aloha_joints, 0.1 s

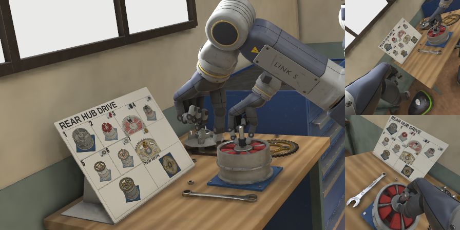R joints -18 6 -4 120 -2 -87 27, 421 -51 116, 0 26 -97, 100 -1 0, 8, tips 16 32 124, 15 64 125, 7 45 63, -10 43 56, -22 41 51. L joints 86 68 -50 94 93 -101 -37, 393 420 283, 0 0 -100, -77 64 0, 17, tips 15 -24 124, 15 -70 126, 6 -43 74, -10 -40 66, -21 -39 59. Torso joints 619. Base. Camera 171 1263 544, 32 -92 -24, -95 -29 -12
[1.496, 1.194, -0.864, 1.633, 1.617, -1.764, -0.644, 0.18, 0.015, -0.024, 0.124, 0.015, -0.070, 0.126, 0.006, -0.043, 0.074, -0.010, -0.040, 0.066, -0.021, -0.039, 0.059, -0.315, 0.106, -0.073, 2.098, -0.037, -1.512, 0.477, 0.08, 0.016, 0.032, 0.124, 0.015, 0.064, 0.125, 0.007, 0.045, 0.063, -0.010, 0.043, 0.056, -0.022, 0.041, 0.051, 0.619, 0.000, 0.000, 0.000]

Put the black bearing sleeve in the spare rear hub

[1.496, 1.194, -0.864, 1.633, 1.617, -1.764, -0.645, 0.18, 0.015, -0.024, 0.124, 0.015, -0.069, 0.126, 0.006, -0.043, 0.074, -0.010, -0.040, 0.066, -0.022, -0.039, 0.059, -0.315, 0.094, -0.074, 2.091, -0.040, -1.492, 0.479, 0.00, 0.014, 0.041, 0.121, 0.017, 0.055, 0.122, 0.007, 0.045, 0.063, -0.010, 0.043, 0.055, -0.021, 0.041, 0.051, 0.619, 0.000, 0.000, 0.000]
